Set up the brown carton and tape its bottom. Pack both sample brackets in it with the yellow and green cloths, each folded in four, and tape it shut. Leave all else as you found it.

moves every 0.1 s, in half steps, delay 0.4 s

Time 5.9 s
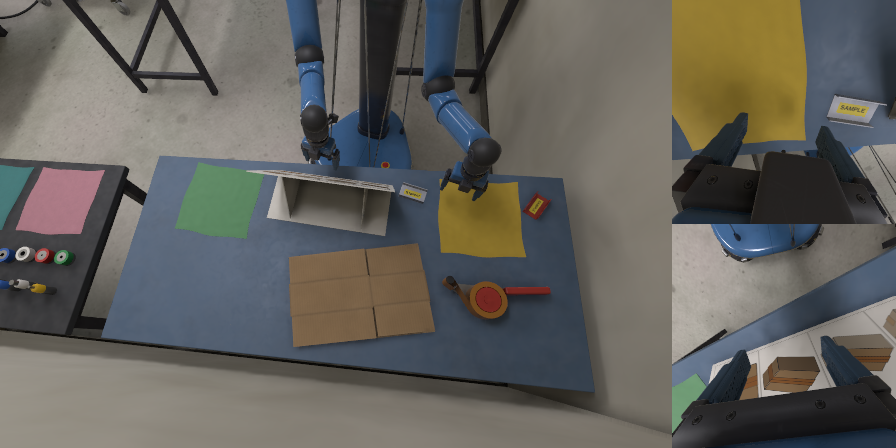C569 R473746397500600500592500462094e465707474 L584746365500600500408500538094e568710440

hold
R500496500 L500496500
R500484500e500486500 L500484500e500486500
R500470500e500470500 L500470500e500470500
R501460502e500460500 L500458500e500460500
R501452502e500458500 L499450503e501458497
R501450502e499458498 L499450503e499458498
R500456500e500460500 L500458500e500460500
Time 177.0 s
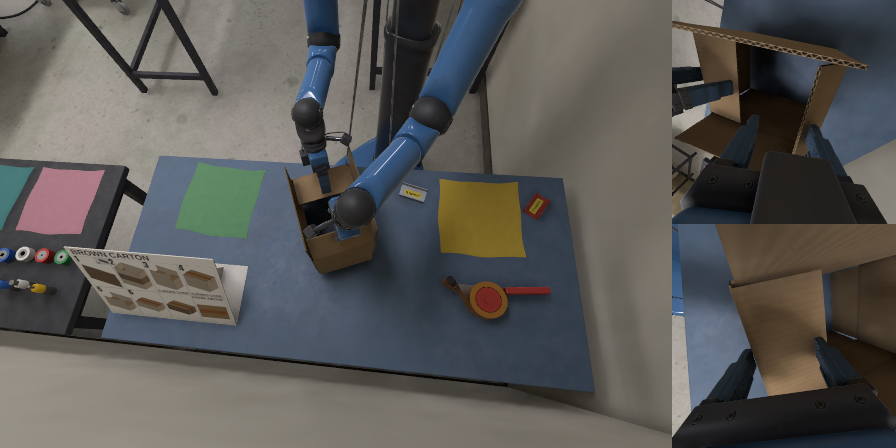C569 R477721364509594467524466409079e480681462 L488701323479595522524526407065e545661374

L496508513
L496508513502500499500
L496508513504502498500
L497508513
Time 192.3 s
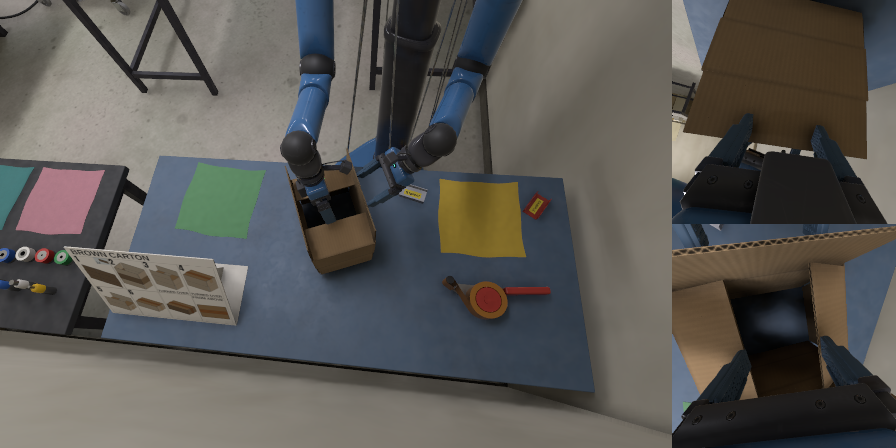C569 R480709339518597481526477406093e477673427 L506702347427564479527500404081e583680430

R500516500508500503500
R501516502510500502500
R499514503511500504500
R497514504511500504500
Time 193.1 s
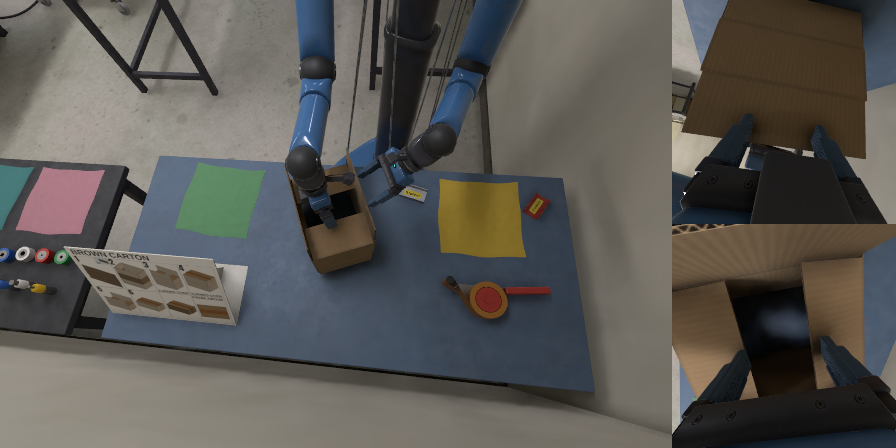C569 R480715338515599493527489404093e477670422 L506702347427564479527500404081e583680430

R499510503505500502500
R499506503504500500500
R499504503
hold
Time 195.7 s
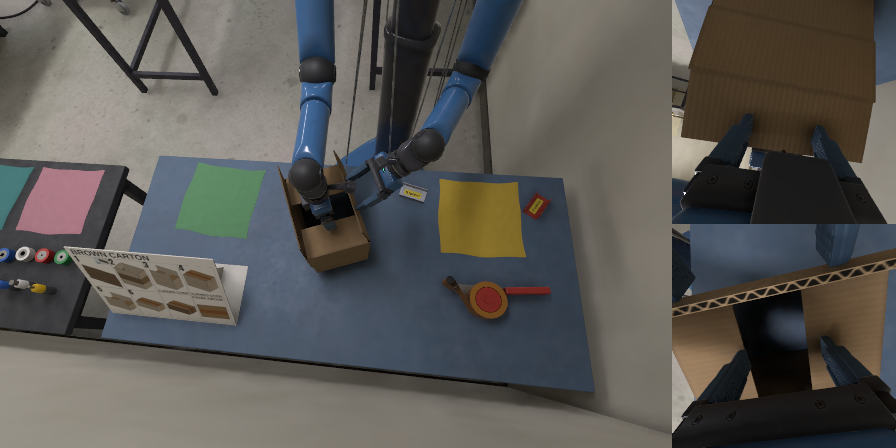C569 R480719339512599503527500404093e477668417 L499703345424561478528500404081e582681427

L487508497499500503500
L489508496
L489508496499502503500
L487506496
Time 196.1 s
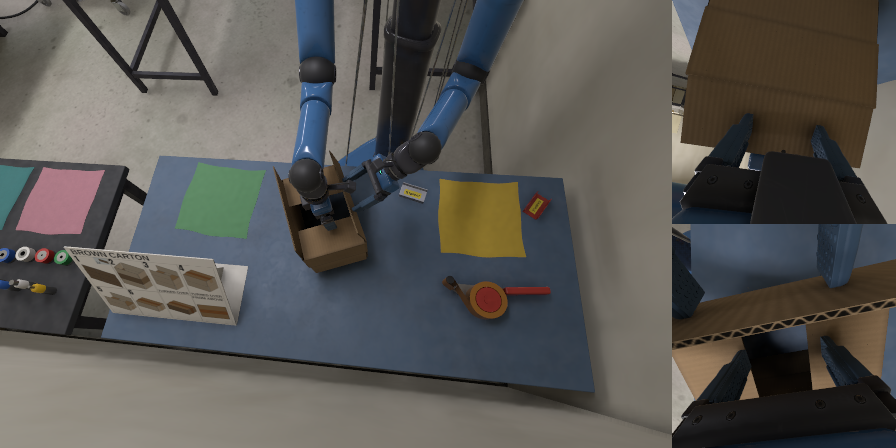C569 R480719339512599503527500404094e477668417 L496704345423559477528500404081e582681426

L487508496499500503500
L489508496
L489510496499500503500
L491508496
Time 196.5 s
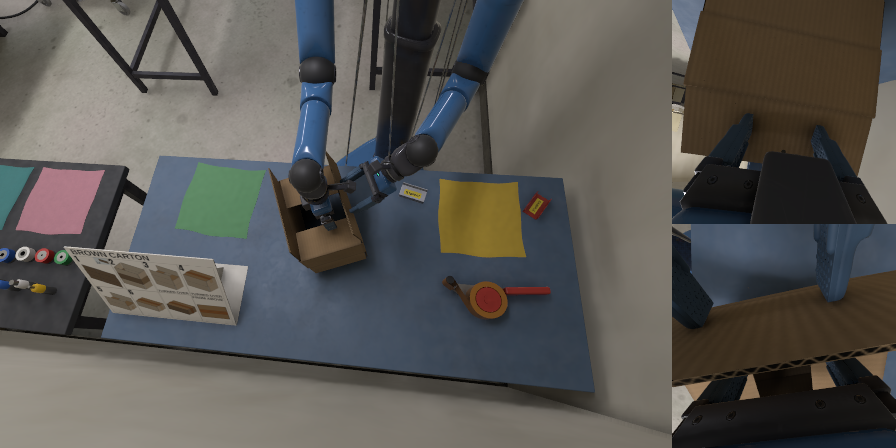C569 R480719339512599503527500404094e477668417 L494706344422558477528500404081e581681425

L492506497
hold
hold
L496502497
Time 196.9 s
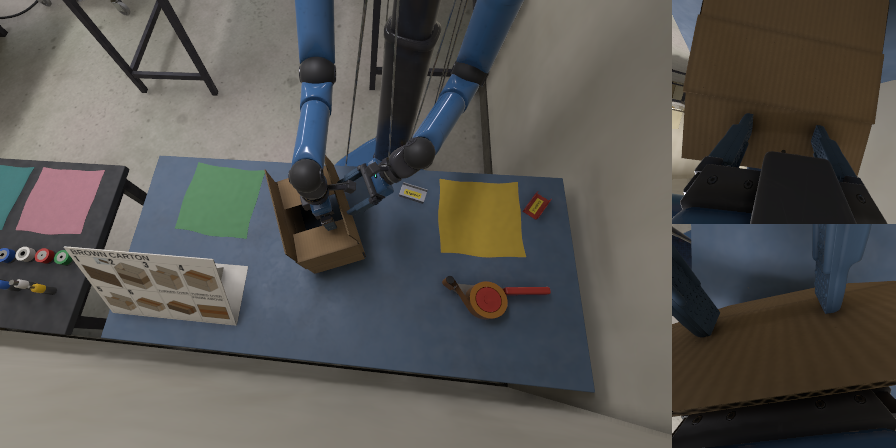C569 R480719339512599504527500404094e477668417 L493707344421557477528500404081e581681425

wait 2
L497502499
L500502500
L504502500
L507504501
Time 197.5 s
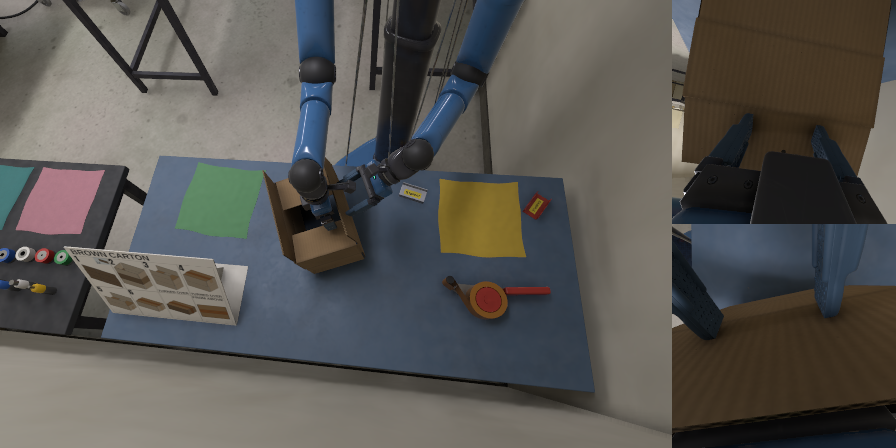C569 R480719339512599504527500404094e477668417 L492708343420556477528500404081e581681425

L509504504
R500500500 L512504505
L513502504
L514502506
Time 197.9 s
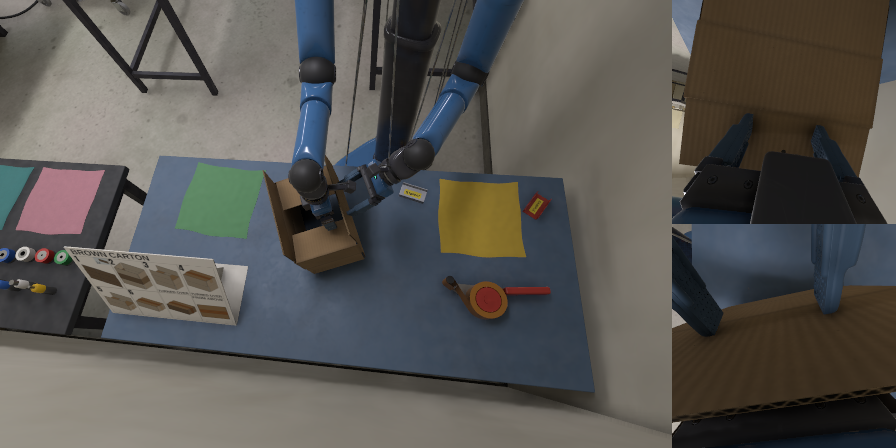C569 R480719339512599504527500404094e477668417 L493708344420556477528500404081e581681425

L515500508
L516498505502502499500
L516494505503502496500
L514492506
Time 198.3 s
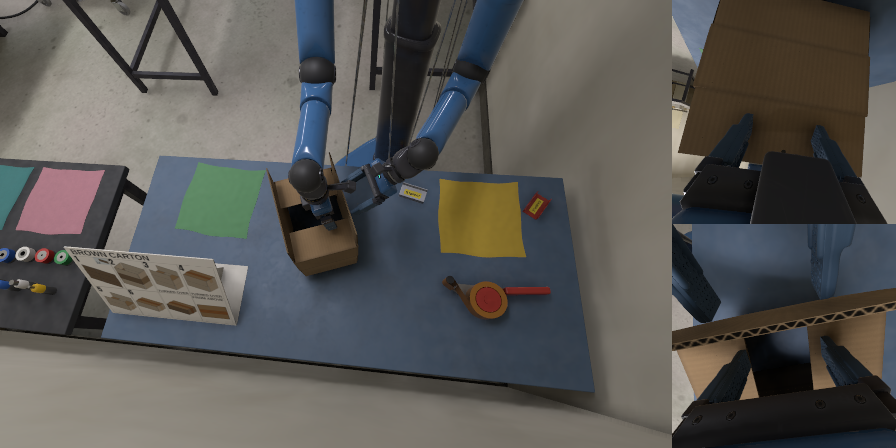C569 R480719339512599504527500404093e477668417 L496709345420556477528500404081e582681427

L516492505500500496500
L517490507502500495500
L514486506502500495500
L512482505502500495500
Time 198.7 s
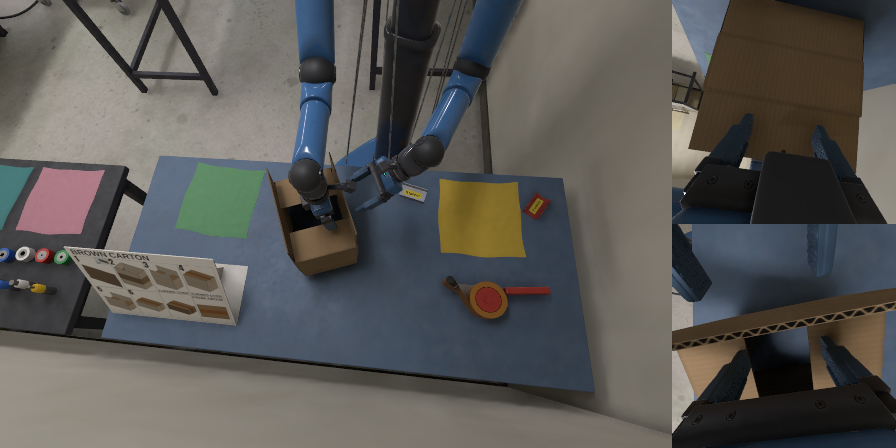C569 R480719339512599504527500404093e477668417 L499708346421557478527500404081e583681429

L509480504504500494500
L508476503503500492500
L505472502503502492500
L504472503502502495500
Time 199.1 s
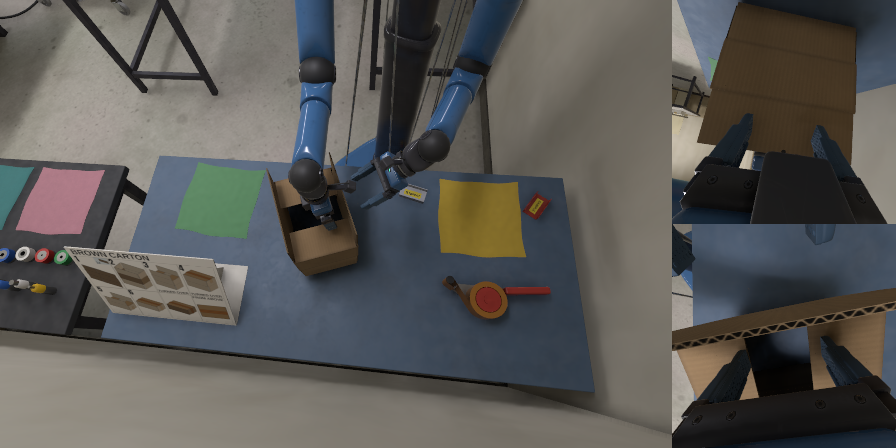C569 R480719339512599504527500404093e477668417 L503705347423560478527500404081e584680431

L501472502502500495500
L498470501
L497472499
L497478499
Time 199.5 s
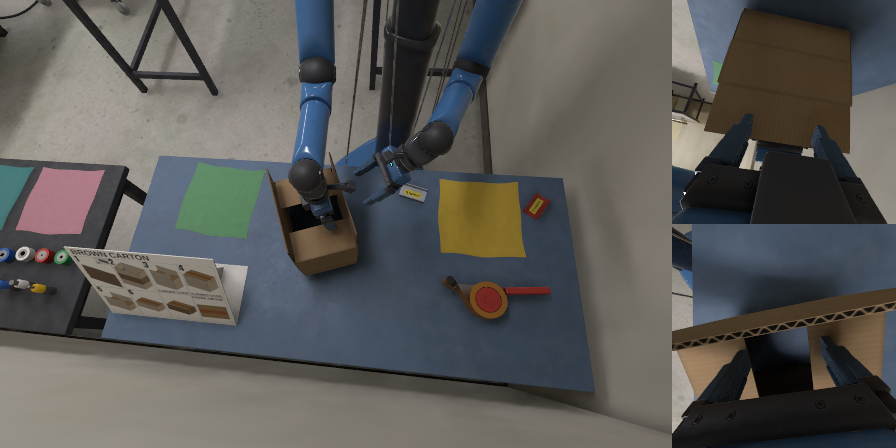C569 R480719339512599504527500404093e477668417 L504700348427565480526500404081e583681429

L497486499
L497490499
hold
hold
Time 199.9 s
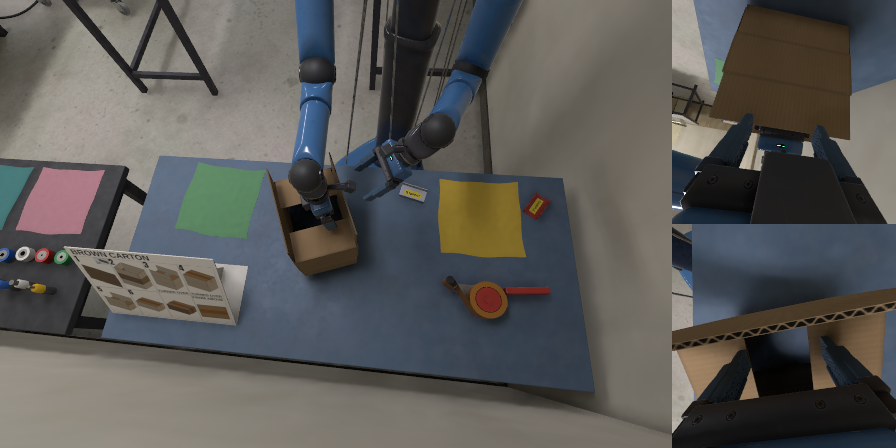C569 R480719339512599504527500404093e477668417 L504693348428567480527500404081e582681427

hold
hold
hold
L499500498
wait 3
R500498500497500499500
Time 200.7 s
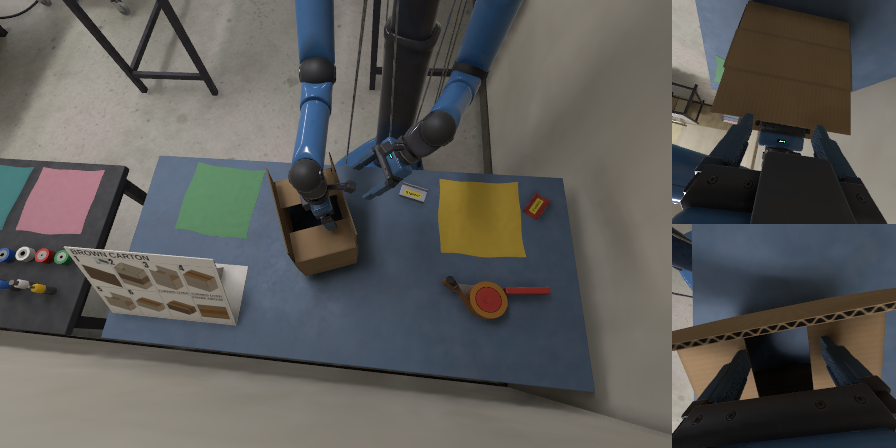C569 R480719339512599504527500404093e477668417 L504692348428567480527500404081e581681426

R500496500496500500500
R500492500492500497500
R501488502489498496500
R499484503487498497500
R499482503487500496500
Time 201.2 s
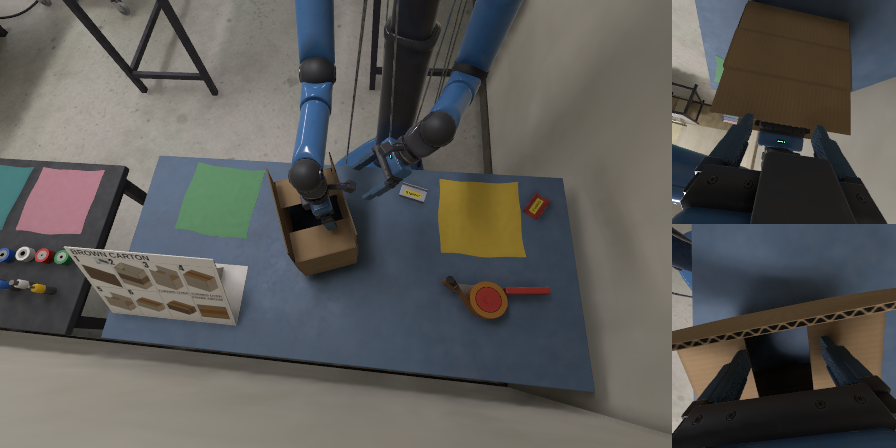C569 R480719339512599503527499404094e477668417 L504692348428567480527500404081e581681425

R499484503487500496500
R499484503487500497500
R499482503489500496500
R497482504489500496500
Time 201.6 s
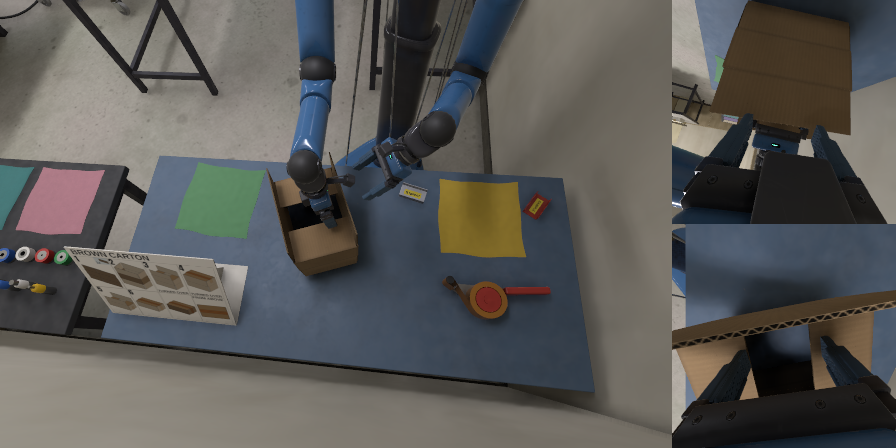C569 R480716340514599495528491404094e477670421 L504692348428567480527500404081e581681425

R498484505492500497500
R500484504495500498500
R498484505
R498484505497500499500
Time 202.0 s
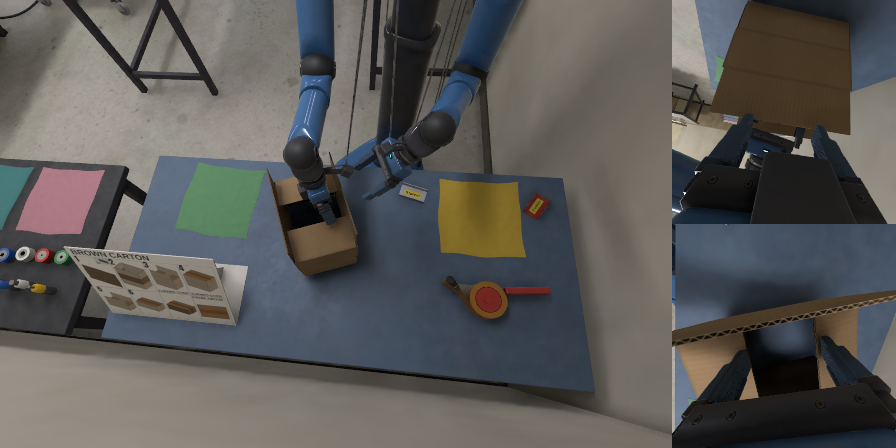C569 R480712340517598486528481406094e477673426 L504692348428567480527500404081e581681425

R498484505
R496484506
R496484506
R496484506
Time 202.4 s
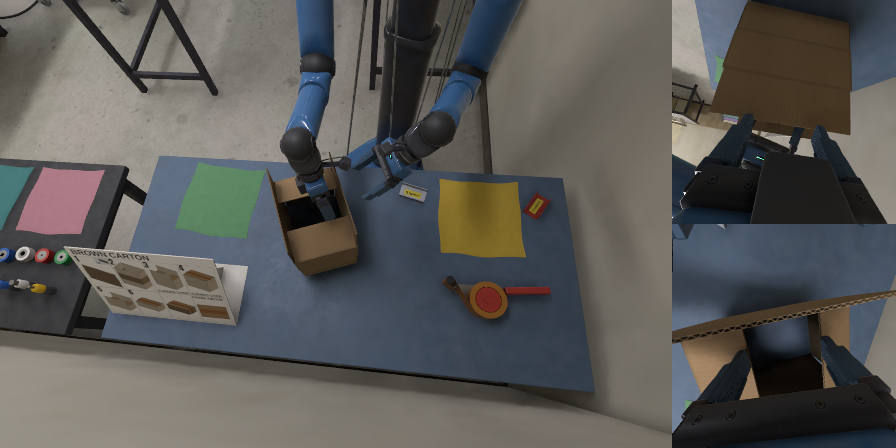C569 R479708341518597481527477407094e477674429 L504692348428567480527500404081e581681425

R493484504
R489484501499500503500
R482488496
R476492492499502503500
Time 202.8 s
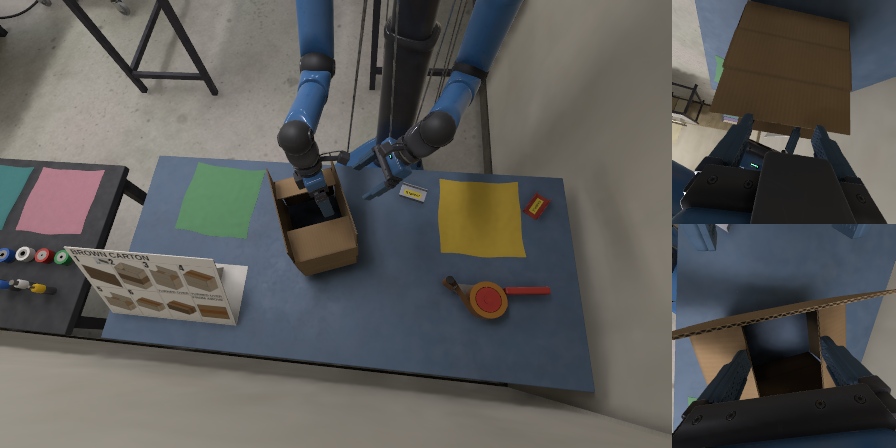C569 R479705343518596480527476407094e476674430 L504692348428567480527500404081e581681425

R470496490
R466500490
R466500490499500503500
R470498490
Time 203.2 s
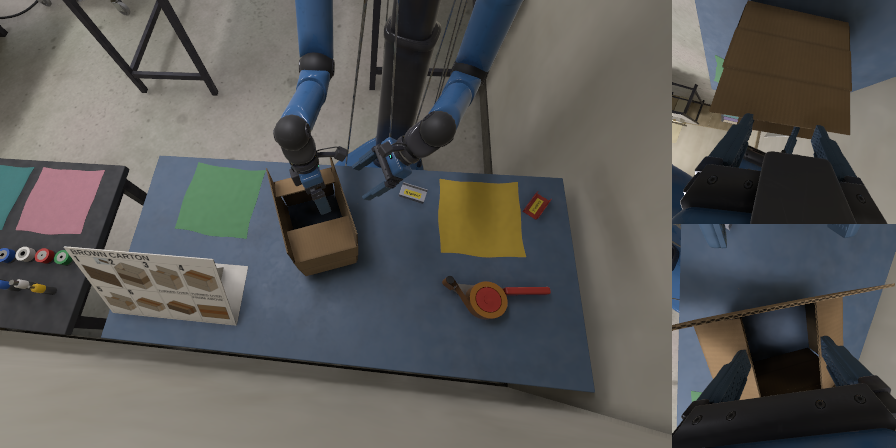C569 R476702343517596480527476407094e476674429 L504692348428567480527500404081e581681425

R479500493
R487500496
R492498497
hold
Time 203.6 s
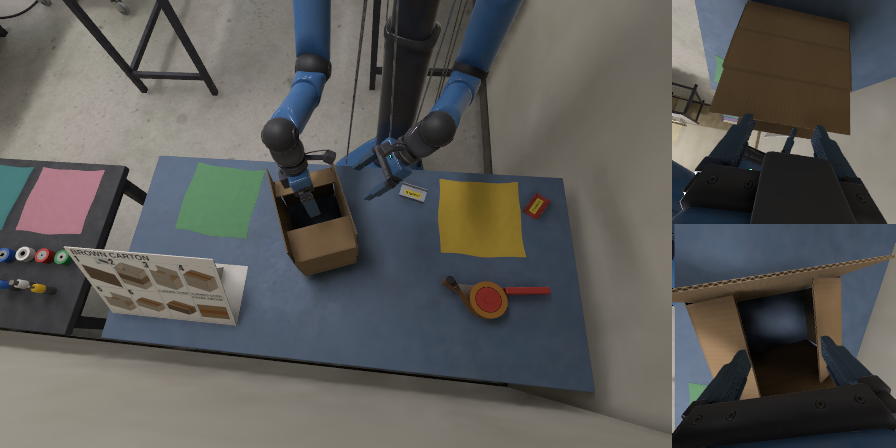C569 R469701341515597479527476407094e473673427 L504692348428567480527500404081e581681426

hold
hold
R503502501 L499500498
R503506501 L497500499
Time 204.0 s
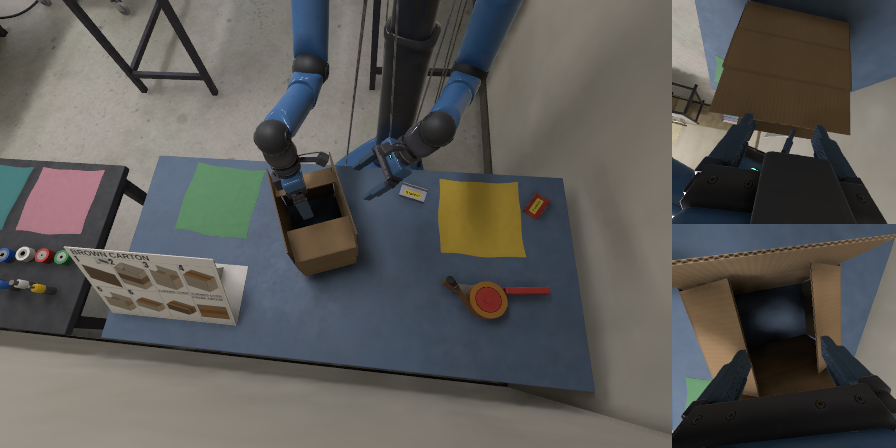C569 R465701340515597479527476407094e472672426 L504692348428567480527500404081e581681426

R500508500 L495502498499498498500
R500510500 L495504498
R500512500 L492504497
R501512497 L492502497
R502512495 L493502499
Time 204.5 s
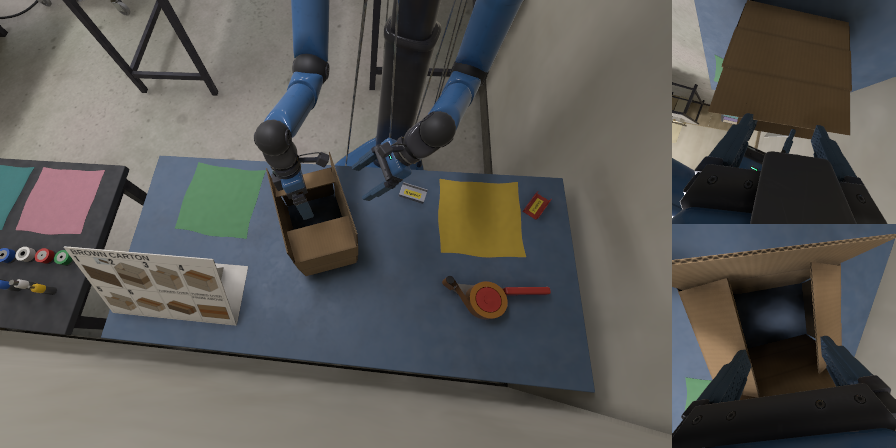C569 R466702340515597479527476407094e472672426 L503692348428567480527500404081e581681425

R502512495 L495504498
R502512495 L495504498
R502512495 L495502498500498500500
R503512496 L495502498
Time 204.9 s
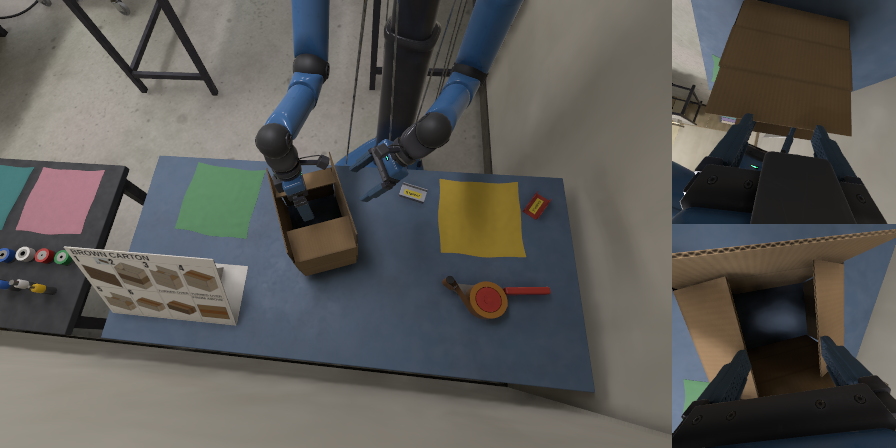C569 R466704339515597479527476407093e472672426 L502693347429567479527500404081e581681424

R501510497502500499500 L496502500
R501512497 L496502500
R501512497501500502500 L495502498
R501512497503500501500 L495500498
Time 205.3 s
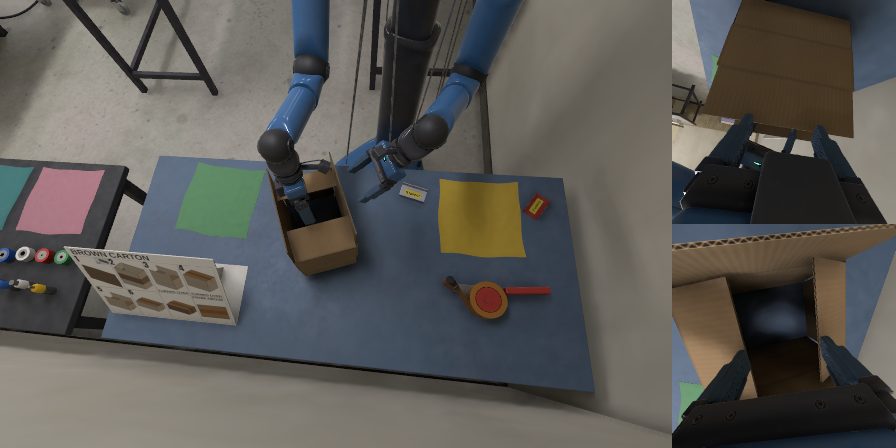C569 R466707338515597479527476407094e472672426 L500694347429567479528500404081e580681424

R501512497504500500500 L496500500
R501514497505500502500 L496502500
R502514499508500503500 L495502498
R500514500508500503500 L496502497
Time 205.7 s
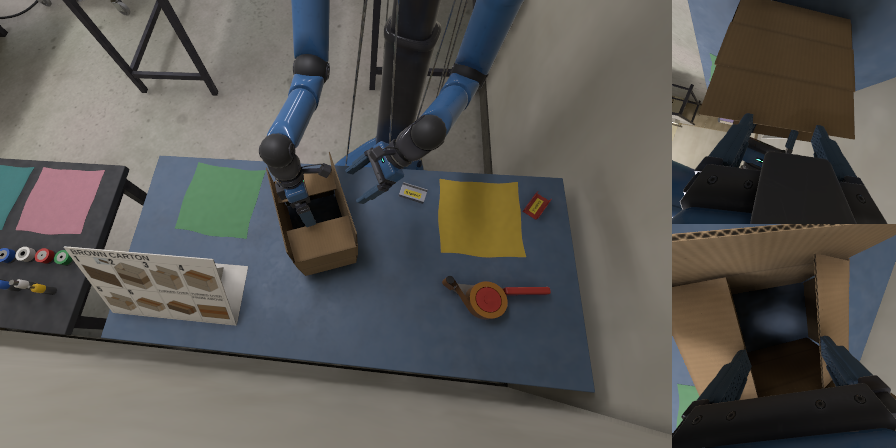C569 R466710337515597480527477407093e472672425 L499694346429567479528500404081e580681423

R500514500508500503500 L496502497
R500514500508500503500 L495502498
R500514500508500503500 L496502500
R498514501509500504500 L496502500
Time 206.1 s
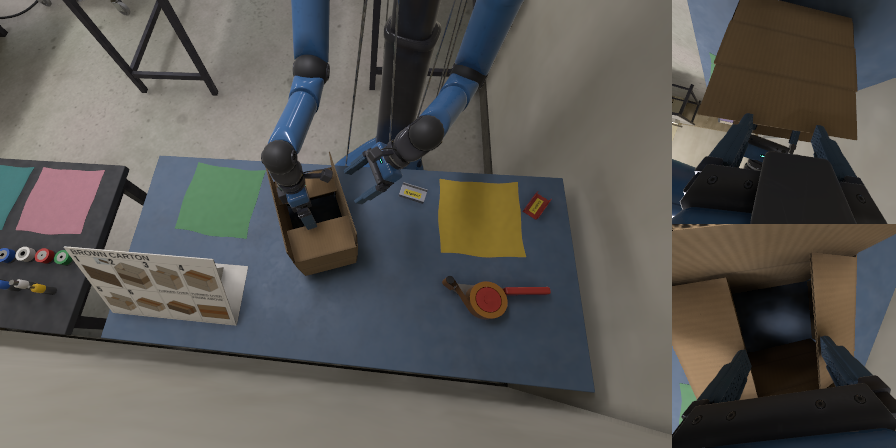C569 R467712337514598485527481406093e472671423 L498695346429567479528500404081e580681423

R499514503510500502500 L496502500
R501514502510500502500 L496502497
R499516503508500503500 L496502497
R499514503508500503500 L496502500
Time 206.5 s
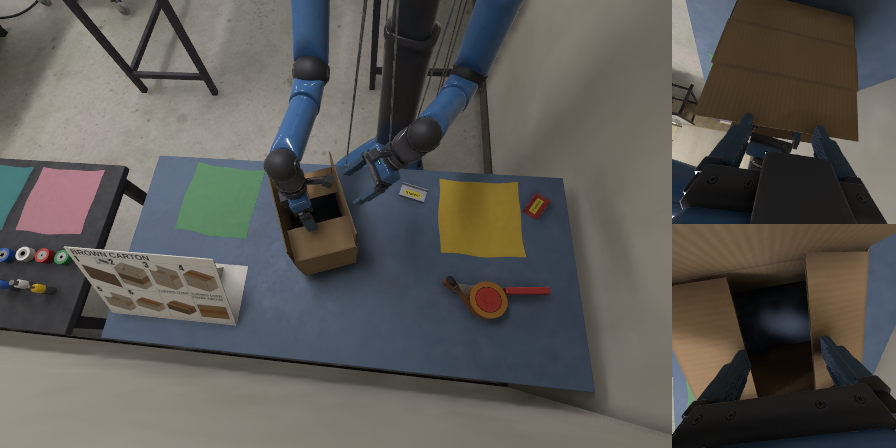C569 R467715336512599491528488405093e473669420 L497695346429567479528500404081e580681422

R498512501508500503500 L496502500
R500510500
R500508500503500501500 L497500499
hold
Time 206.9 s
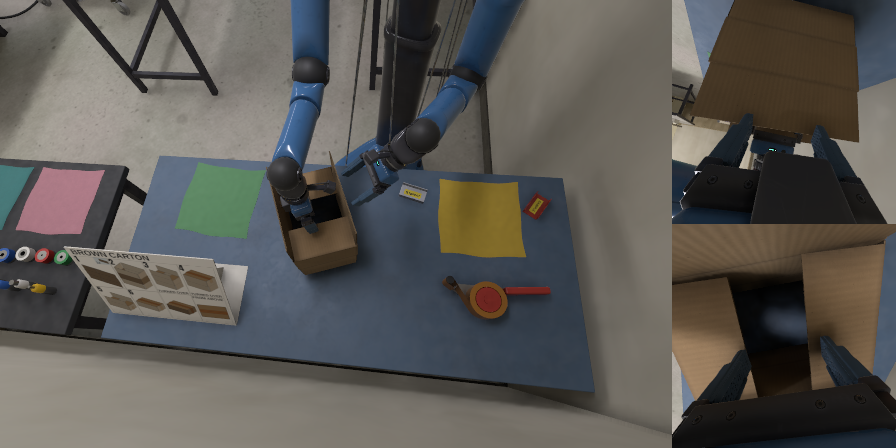C569 R467718337510600498528495404093e473667417 L496696345429567479528500404081e579681422

hold
hold
L498500501
L496500500
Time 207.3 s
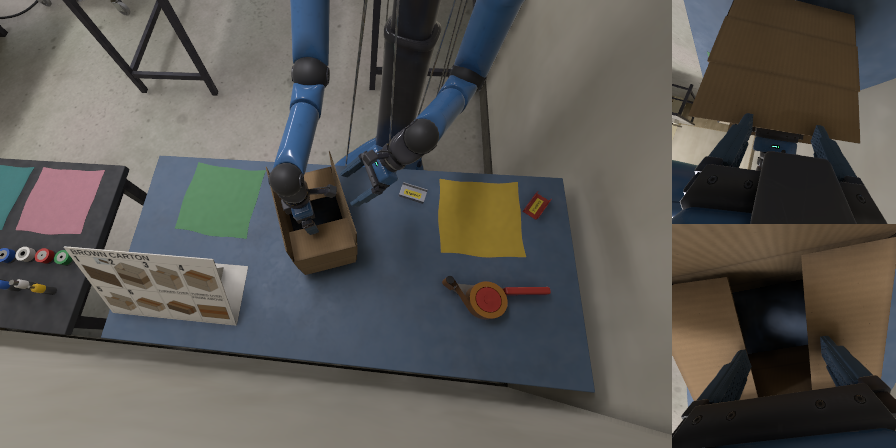C569 R466720337508600502528500404094e473666415 L496696345429567479528500404081e579681421

L495500498
L492498497
L489498496500502500500
L489500496
L489500496
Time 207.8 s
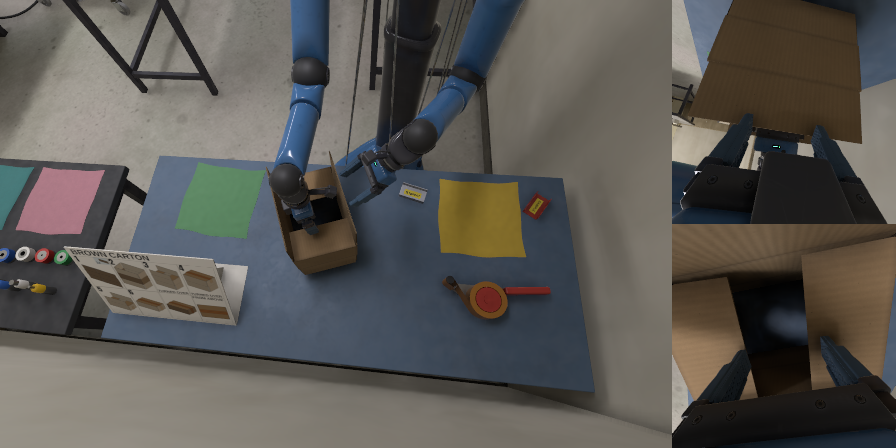C569 R466720337508600502528500404094e473666415 L495696345429567479528500404081e579681421

L489500496
L490502498
L490502498
L489504496
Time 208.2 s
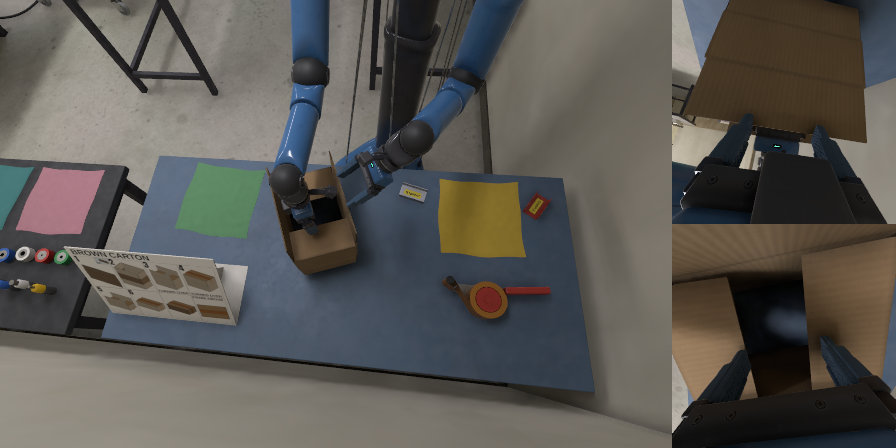C569 R466720337508600502528500404094e473666415 L493696345429567480527500404081e578681420

L489504496
L489506496
L487506497
L489508496
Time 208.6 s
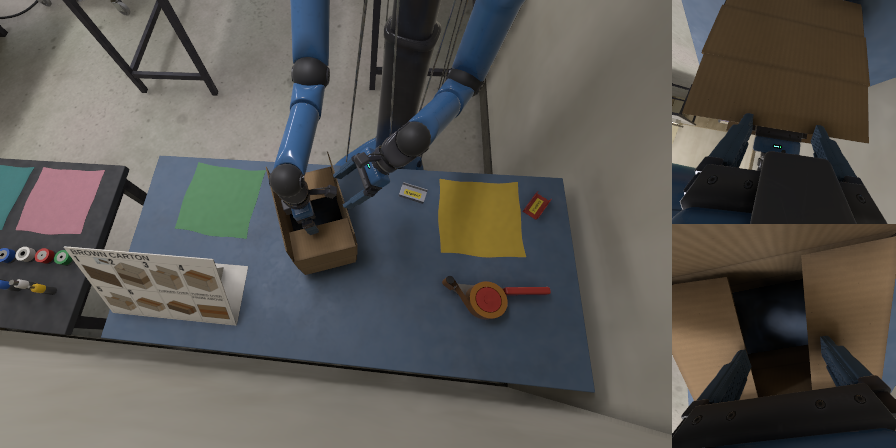C569 R466720337508600502528500404094e473666415 L491696344429567480527500404080e577681418

L489508496
L489508496
L487510496
L487510496
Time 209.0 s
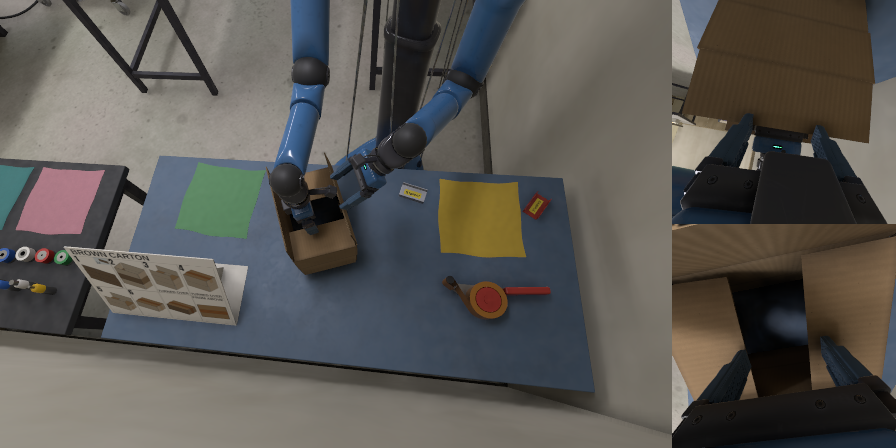C569 R466720337508600502528500404094e473666415 L489696343428567479527500404080e576681417

L489510496
L489510496
L492510497
L495508498
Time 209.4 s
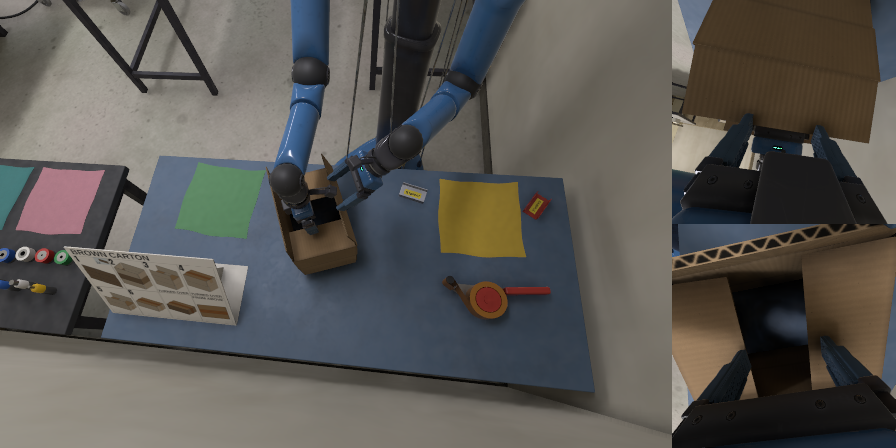C569 R466720337508600502528500404094e473666415 L486697343428567480527500404080e575681416

hold
hold
L497508499
L495508498501500502500
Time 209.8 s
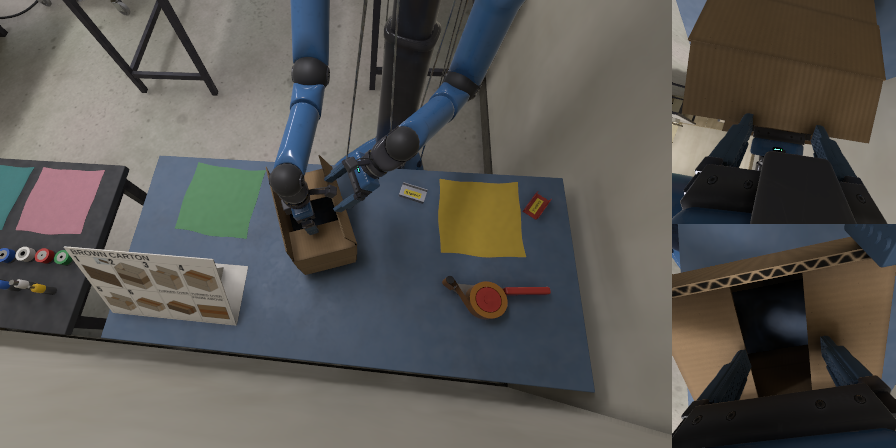C569 R466720337508600502528500404094e473666415 L485697342428566479527500404080e574681415

L495510498499500503500
L494512496498498505500
L494514496499498507500
L492516497497500508500
L491516496496500506500
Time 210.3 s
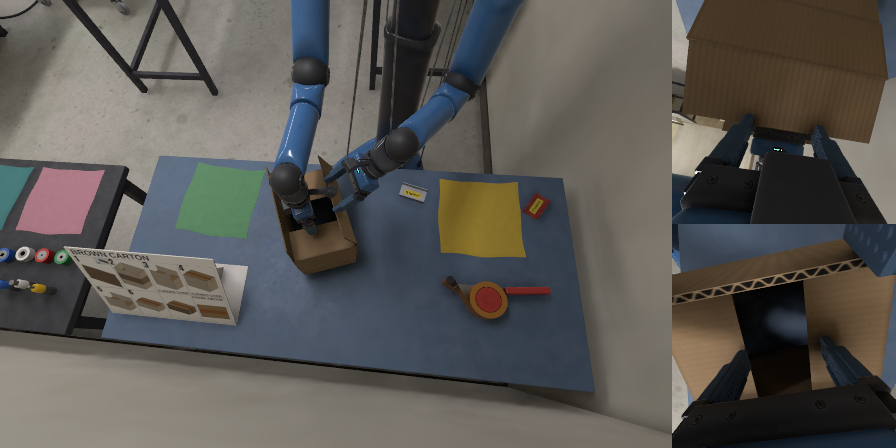C569 R466720337508600502528500404094e473666415 L484698342428566480527500404081e574681415

L491516496496500506500
L491514496496500506500
L491514496496500506500
L491512496497498508500
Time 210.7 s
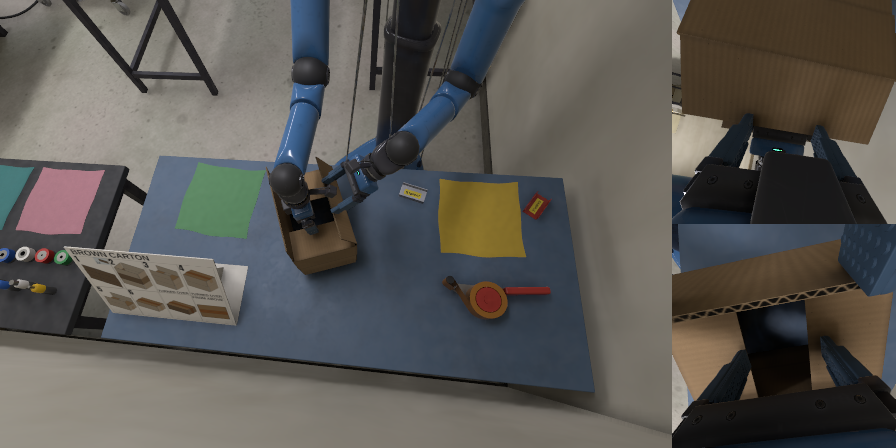C569 R466720337508600502528500404094e473666415 L483699342423560478528501404081e575681416

L492512497496498506500
L491514496498500505500
L491514496498500505500
L491514496497500504500
